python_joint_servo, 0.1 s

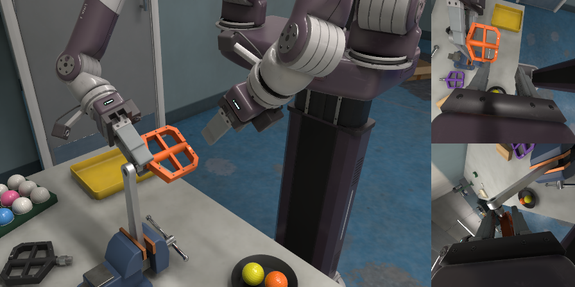R joints -2 53 26 68 -108 -62 -37, 525 18 254, -1 84 -54, -26 -52 -81, 37. L joints 10 26 21 108 56 50 33, 412 104 314, 0 -64 -77, -100 0 0, 55. Torso joints 847. Base. Camera 816 496 614, -60 -62 -51, -72 69 1
right.servo_j([-0.042, 0.917, 0.460, 1.186, -1.885, -1.089, -0.638])
right.gripper.move(0.037)
left.servo_j([0.166, 0.455, 0.358, 1.891, 0.985, 0.865, 0.583])
left.gripper.move(0.055)
torso.move(0.847)
base.move(0.000, 0.000, 0.000)

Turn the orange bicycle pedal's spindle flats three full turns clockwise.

right.servo_j([-0.196, 0.816, 0.344, 1.271, -2.343, -0.798, -0.157])
left.servo_j([0.165, 0.456, 0.357, 1.890, 0.985, 0.865, 0.585])
